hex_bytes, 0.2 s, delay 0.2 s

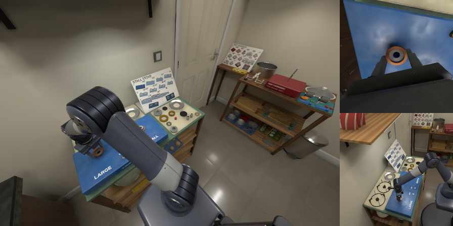R -422 624 310, 1 100 0, 41 0 91, 57. Base. Camera 729, 0 71 71, 100 0 0

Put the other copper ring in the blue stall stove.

80180183E800800800965800800800
